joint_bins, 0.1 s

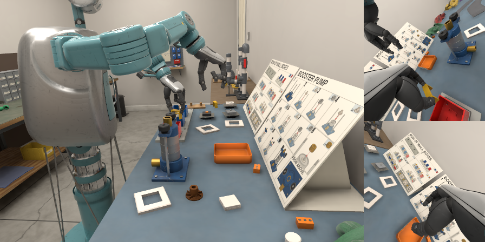R joints 97 62 -77 119 64 -80 58, 516 -263 233, 0 0 -100, 100 0 0, 33, tips 15 13 124, 15 80 125, 6 44 74. L joints 81 1 -83 104 45 -77 53, 398 -147 131, 0 0 -100, -67 74 0, 20, tips 16 -23 124, 14 -72 125, 6 -45 63. Torso joints 276. Base. Camera 241 -1037 382, 19 93 -31, 97 -22 -7

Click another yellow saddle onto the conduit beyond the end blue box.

128 128 128 128 128 128 128 88 128 128 128 128 128 128 128 128 128 128 139 131 133 131 128 126 13 128 128 128 128 128 128 128 128 128 128 128 128 128
